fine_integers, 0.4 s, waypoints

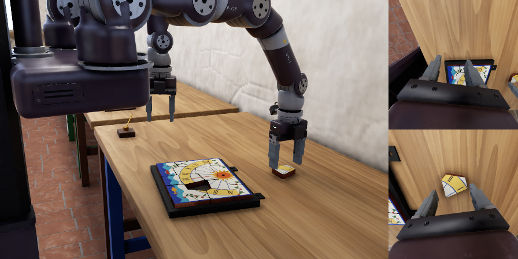R 570 -102 43, 0 -1 -100, 100 -4 0, 76. L 299 159 146, -1 0 -100, 89 -45 -1, 56. Base. Camera -136 -828 431, 47 84 -29, 87 -49 1
56979,-10151,4276,22682,21712,-94,7621,29877,15898,14557,-26682,-16483,108,5627,0,0,0

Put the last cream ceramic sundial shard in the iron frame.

57566,-9547,2835,23091,21280,33,7621,29843,15875,14568,-26684,-16452,106,5627,-1,14,4
